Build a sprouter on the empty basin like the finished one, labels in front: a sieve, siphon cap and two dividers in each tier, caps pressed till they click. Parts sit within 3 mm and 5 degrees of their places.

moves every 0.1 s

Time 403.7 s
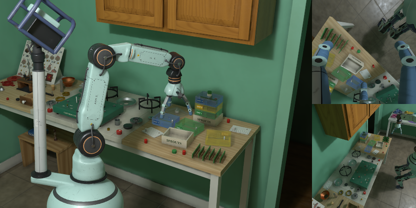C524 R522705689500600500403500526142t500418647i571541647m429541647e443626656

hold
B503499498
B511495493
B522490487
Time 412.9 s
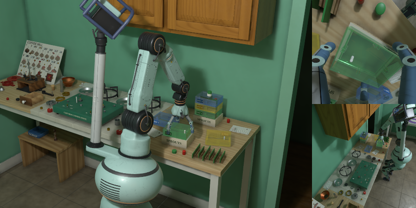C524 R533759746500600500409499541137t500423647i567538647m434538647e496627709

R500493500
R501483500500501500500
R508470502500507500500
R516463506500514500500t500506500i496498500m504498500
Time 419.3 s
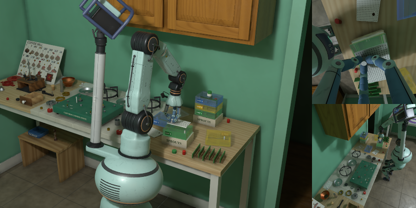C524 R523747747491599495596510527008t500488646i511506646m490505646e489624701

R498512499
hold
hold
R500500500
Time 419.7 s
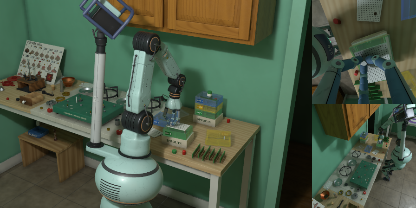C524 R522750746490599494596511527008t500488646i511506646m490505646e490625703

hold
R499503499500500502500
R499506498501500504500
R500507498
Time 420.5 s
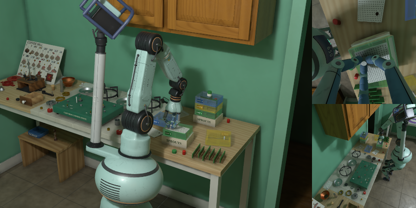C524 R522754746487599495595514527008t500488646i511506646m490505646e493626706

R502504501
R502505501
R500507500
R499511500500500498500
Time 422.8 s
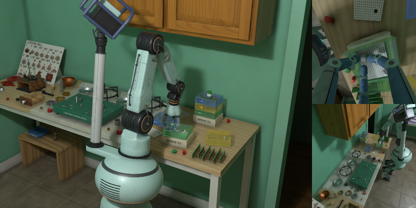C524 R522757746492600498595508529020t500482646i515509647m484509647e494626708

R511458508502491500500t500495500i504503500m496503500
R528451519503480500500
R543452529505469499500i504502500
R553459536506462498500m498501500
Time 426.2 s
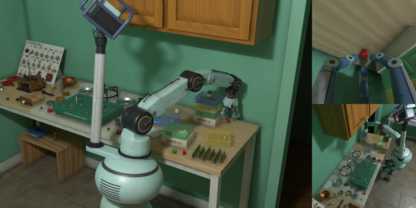C524 R613771808500598521414490550030t500477646i520511647m480512647e547687743

R499512500t500504500i496498500m504498500
R500511500
R500510500t500504500i496497500m504497500
R500506500t500504500i495497500m504497500
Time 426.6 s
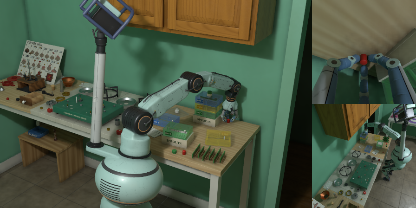C524 R613776808500598521414490549022t500481646i517510647m484510647e548689743

Rt500504500m504497500
Rt500504500i495498500m504498500
Rt500502500i495497500m505498500
Rt500503498i495497497m505497497
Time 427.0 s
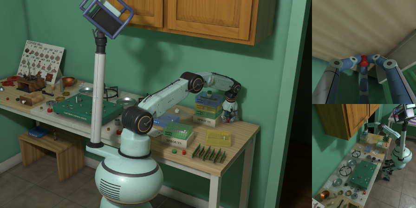C524 R613776808500598521414490549015t500484647i513508648m486508647e548689743

Rt500509495i487492492m513493492
Rt500515492i481489487m519489487
R500493500t500515492i480489487
R500483500
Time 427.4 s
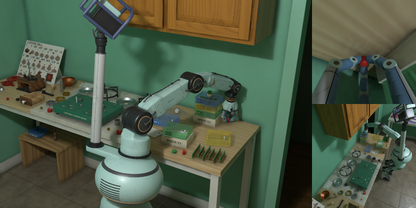C524 R613775808500598521414490549012t500485646i512506646m489506646e548689743

R500469500i481489487
R500459499
R500453499
R500451500
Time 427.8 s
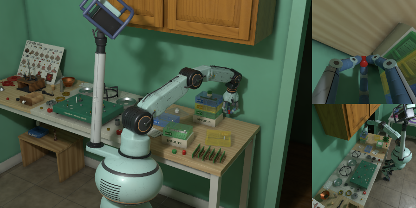C524 R613761808500598521414490550011t500485646i512506646m488506646e546682741

R499452500
R498452499
R493454494500498500500
R485458487499495500500
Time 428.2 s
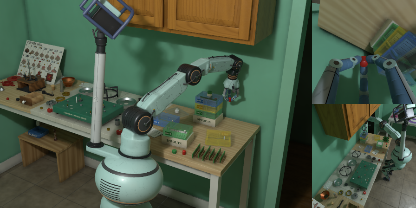C524 R612738807500598521413490549011t500485646i512506646m488506646e544675739

R472469477498491499500
R461484468497488498500
R454492462497487499500
R451497460497486499500
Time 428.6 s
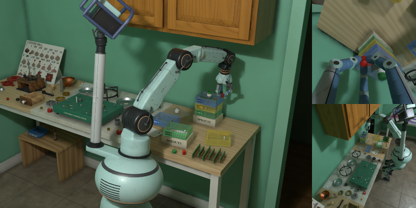C524 R596728794500598518406493534011t500485646i512506646m488506646e529651730

R449501459496484499500
R449501459496484499500
R449501459496484500500
R449502458496484500500
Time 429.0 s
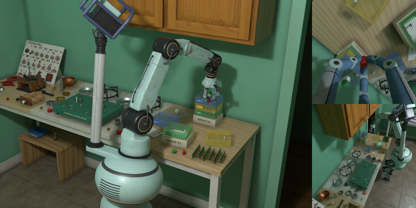C524 R574728776498599513401497511011t500485646i512506646m488506646e511634718

R450506459496484500500
R449512459497484501500
R450526460497485501500
R454539462497486501500
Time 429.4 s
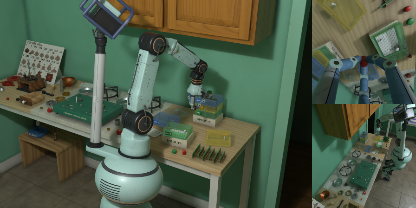C524 R552734758496600509401497488011t500485646i512506646m488506646e496626706

R465545471497489501500
R479546482498493500500i482488487m517489489
R490538492
R497525498
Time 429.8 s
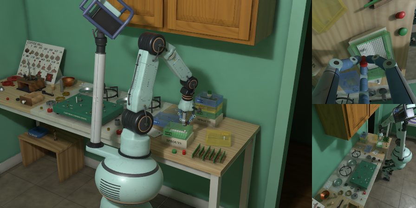C524 R541753749495600506403497476011t500485646i512506646m488506646e497627708

R500512500
R500504500
hold
hold
R500501500
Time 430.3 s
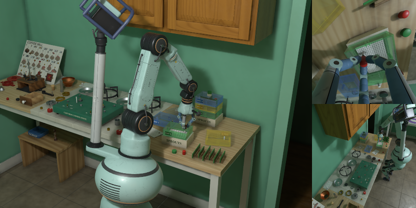C524 R541756749495600506403497477011t500485646i512506646m488506646e499628709

R501503500
R501504499
R501505500
R500506500
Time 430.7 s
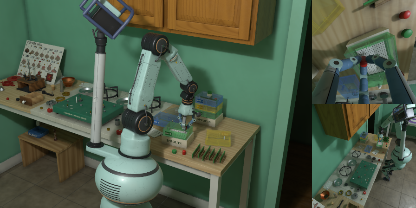C524 R541758748495600506403497477011t500485646i512506646m488506646e500628710

R500506500
R500505500
R500505500t500512494i486491491m513492492
R500503500t500504498i495497497m504497498
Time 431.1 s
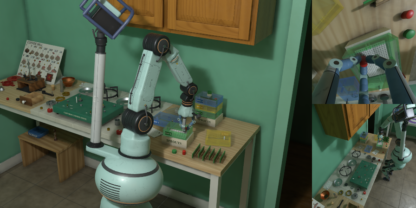C524 R541760748495600506403497477012t500485646i512506646m488506646e502629712

R500501500t500499500i501500500m499500500
Rt500497500i502501500m497501500
Rt500497500i502501500m498501500
hold
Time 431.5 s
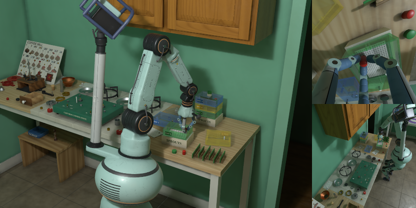C524 R541760748495600506403497477017t500482646i514507646m486507646e502629712

Ri502501500m498501500
Ri502502500m498502500
Ri502502500
hold
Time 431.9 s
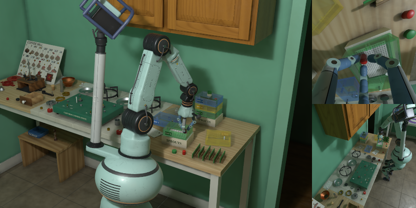C524 R541760748495600506403497477021t500481646i516509646m484509646e502629712

Rt500499500
Rt500499501m499501501
hold
R500499500499499500500t500504500i496498500m504498500
R500494501496499498500t500505500
R500489502494500496500t500505500i496498500m505498500
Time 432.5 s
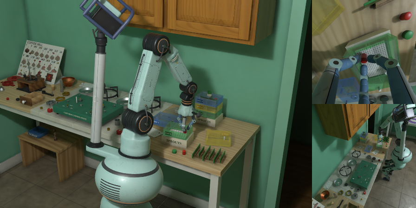C524 R541759749497600502403498476016t500484647i514508646m486508646e501629712

R499492501t500505500i496498500m504498500
R500497500499500499500t500505500i496498500m504498500
R500502500t500505500i496498500m504497500
R500504501t500505500i496497500m504497500
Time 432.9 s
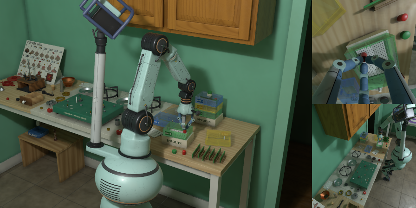C524 R541758749499600500403499476005t500490647i510506647m491505647e500628711

R500505500t500505500i496497500m504497500
R500506500t500505500i496497500m505498500
R500506500t500501499i498499499m502499499
R500509500t500506496i492495495m508496495
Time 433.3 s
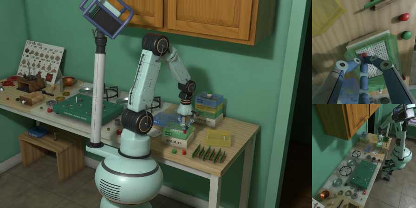C524 R541759749499600500403499476002t500492647i509505647m492505647e500629712

R500510500
R500511500t500506497
Rm508495496
R499510500499500500500
hold
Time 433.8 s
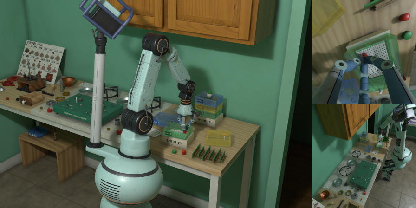C524 R541759749500600500403500476002t500492646i509505647m492505646e501629712

hold
R500501500
R500491499t500502498i495497496m504497497
R500484499t500495499i501501498m498501499
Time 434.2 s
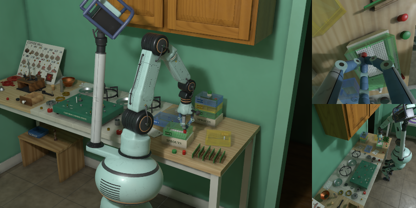C524 R541758749499600500403499476000t500493646i507504646m493504646e499628711

R500479496500502500500t500490501i507504501m492504501
R505475484500508500500i507504501
R510475469500516500500t500495501
R515493453500524500500
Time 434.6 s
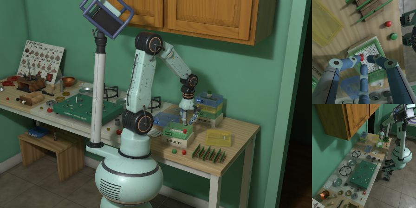C524 R545747739500600500400500493016t500484647i514508646m486508647e492625704

R518515443500529500500
R519533441499530500500
R517541445499528500500
R512535460499520500500
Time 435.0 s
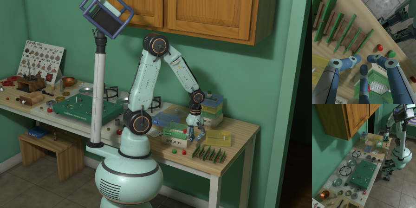C524 R552761715499600501406498535017t500483647i515508646m486508647e500627704

R506524477499511499500
R502513490499505499500
hold
R500500500499500500500
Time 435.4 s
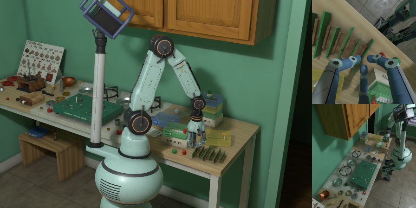C524 R553765711499600500409499541017t500483647i515508646m486508647e507629705

hold
hold
R499506500
R499512500500500499500
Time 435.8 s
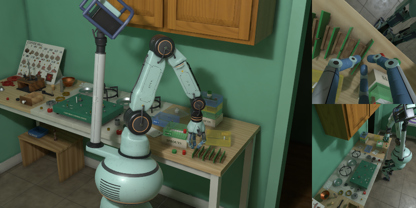C524 R553767711499600500409500541017t500483647i515508646m486508647e508629705

R500512501
R500511500t500505500i496498500m505497500
R500511500
R499511500t500505500i496498500m505497500
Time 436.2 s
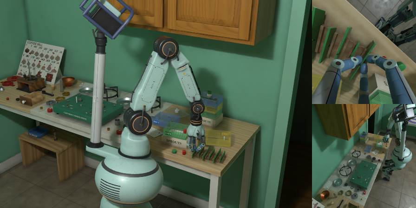C524 R553771711500600500409500541011t500487647i512507647m489506647e513631707

R500506500t500505500i496497500m505497500
R500502500t500501500i496497500m501499500
Ri495497500m500500499
R500501500i495497499
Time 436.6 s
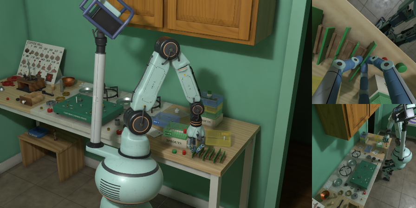C524 R553773711500600500409500541006t500488647i509506647m491506647e514632707

Rt500503499i498498499m502498499
Rt500508496i493495495m510494495
Rt500514493i486491490m516490490
Rt500517490i482488486m518488487
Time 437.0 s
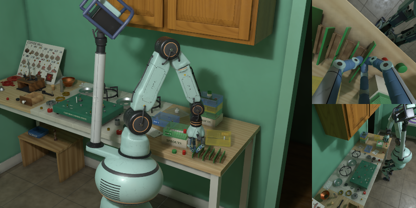C524 R553773711500600500409500541001t500489647i506504646m494504646e514632708

R500499500t500516491i483489487m516489488
R500492500m517489488
R499483501500501500500
R496470504500505500500
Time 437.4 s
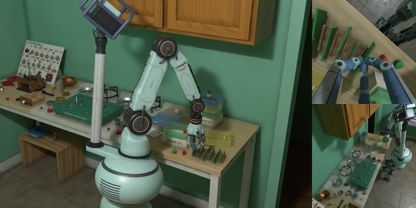C524 R552768712500600500409500542000t500490646i506504646m494504645e510630706

R493459510500512500500
R487455520500524501500
R482458530500535501500
R479471535500541501500
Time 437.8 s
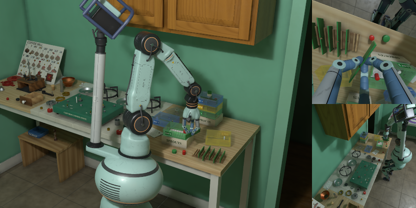C524 R547751720500600499428501570000t500490646i506504646m494504645e491624701

R477483537500544501500
R477493538500544501500
R477499538500544501500
R476501538500545501500
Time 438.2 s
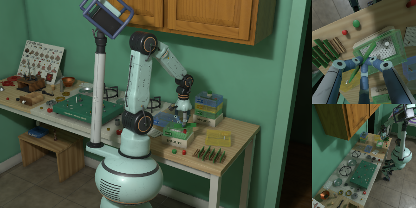C524 R536746738500600498495502600000t500490646i506504646m494504645e486624699

R477501536500544501500
R482503529500535501500
R487507521500525501500
R493512512501513501500
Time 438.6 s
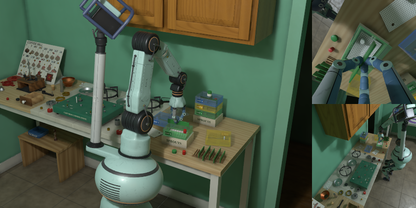C524 R529748749499600498540503592000t500490646i506504646m494504645e489624702

R498514504
R500510501501501500500
hold
hold
hold
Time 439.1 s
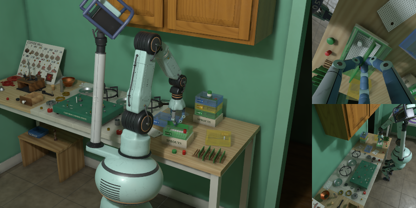C524 R529752749499600498542502591000t500490646i506504646m494504645e491625705

R500502500499499501500
R501505499498498501500
R501506500
R500506500
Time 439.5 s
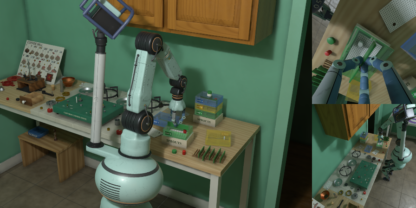C524 R529753749498600497540504592000t500490646i506504646m494504645e493626706

R500508500
R500511500
R500512500
R500512500
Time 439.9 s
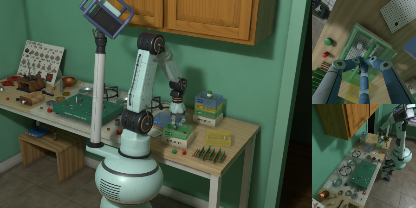C524 R529758749498600497540504592000t500490646i506504646m494504645e495627709

R500511500
R500509500t500515492
R500505500t500510494i489493492m511493492
Rt500501498i500499498m500499498
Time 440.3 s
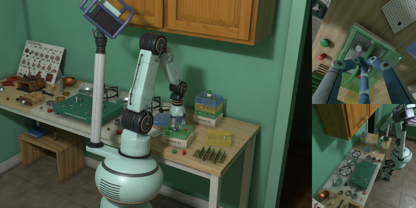C524 R529761749498600497540504592000t500490646i506504646m494504645e497628712

Rt500494500i508504501m492503501
Rt500494500i509504501m491504501
Rt500494501i509504502m491504502
Rt500498501i504502501m496502501
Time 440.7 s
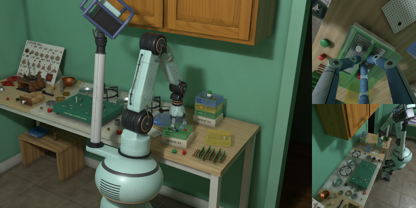C524 R529761749498600497540504592014t500484646i513508646m488507646e497628712

hold
hold
hold
R500493500
R501483499500502500500
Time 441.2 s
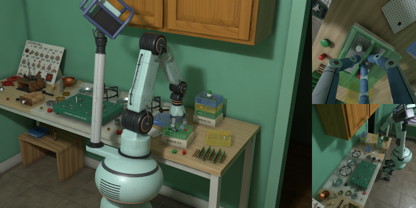C524 R529760749498600497540504592019t500483647i515509647m485509647e497628711

R506471493500509500500
R512463485499517500500
R521467475499529499500
R528479468500538498500
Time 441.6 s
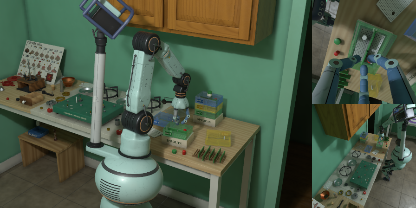C524 R534746743498600497563504578019t500483647i515509647m485509647e489624701

R530491464500542498500
R531501464499543498500
R531515464499543498500
R532527463500544498500
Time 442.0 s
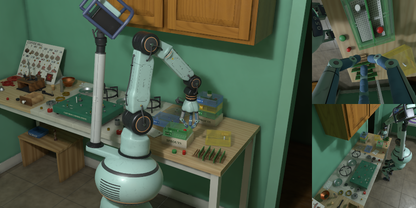C524 R548746727498600499597502524019t500483647i515509647m485509647e491624702

R531537463500543499500
R529542465500540499500
R523535473499531498500
R515523482499521498500
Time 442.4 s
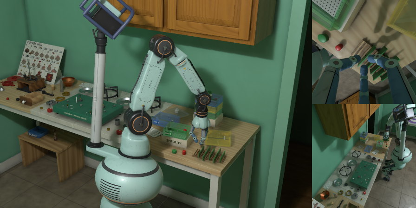C524 R560762713499600500595501467019t500483647i515509647m485509647e509629705

R506512491500510499500
hold
R500501500
hold
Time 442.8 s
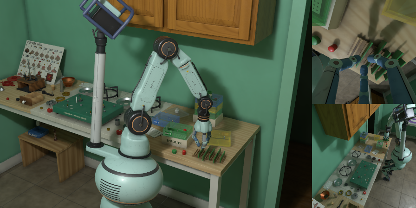C524 R562765711499600500591500459019t500483647i515509647m485509647e512631706

R500501500
R501506499
R501511499500501499500
R501512500
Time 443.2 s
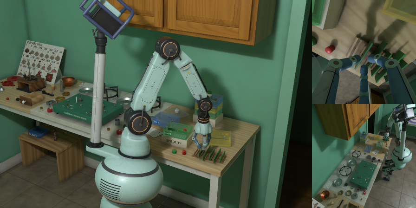C524 R562768710500600500591500458019t500483647i515509647m485509647e514632706

R500511500t500506500i495497500m504497500
R500511500
R500511500t500506500i495497500m505497500
R500507500t500506500i495497500m505497500
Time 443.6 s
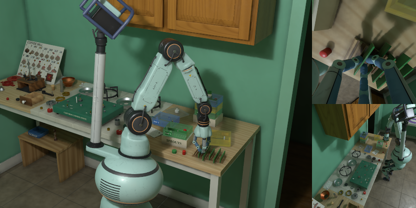C524 R562773711500600500591500458008t500489647i510506647m489506647e518634707

Rt500501500i495497500m503499500
Rt500503499i498498499
Rt500508496i493495495m507495496
Rt500513493i488492491m512491491
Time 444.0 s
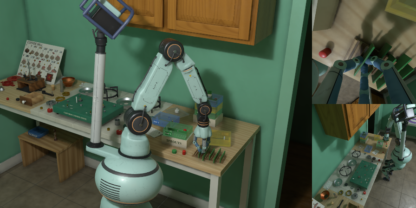C524 R562773711501600500591499458003t500490647i507506646m492506647e519634707

Rt500516491i485489489m516489489
Ri487490491m513490491
Rt500514492
R501499500i488490491
